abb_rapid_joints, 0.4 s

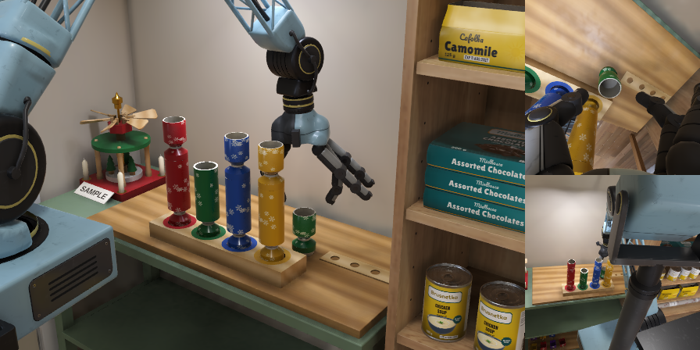R joints -4 39 -18 107 11 35 50, 698 -134 152, 1 -8 -100, 35 -93 8, 79, tips 0 -52 176, 30 125 157, 0 50 178, -30 123 159. Torso joints 549. Camera -440 -733 717, 79 49 -38, 52 -85 -1
MoveAbsJ [-3.6,39.0,-17.6,106.6,11.2,34.6,50.4], vmax, fine, tool0;
g_MoveTo 79.0;
Set_thumb [0.0,-52.2,175.9];
Set_index [30.3,124.6,156.8];
Set_middle [0.0,50.2,178.0];
Set_ring [-30.3,122.5,159.0];
Set_torso [548.6];

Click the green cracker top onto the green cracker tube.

MoveAbsJ [-3.3,39.7,-17.2,106.9,11.5,33.2,50.1], vmax, fine, tool0;
g_MoveTo 80.3;
Set_thumb [0.0,-53.2,175.9];
Set_index [30.3,124.2,157.0];
Set_middle [0.0,50.5,178.0];
Set_ring [-30.3,125.5,156.2];
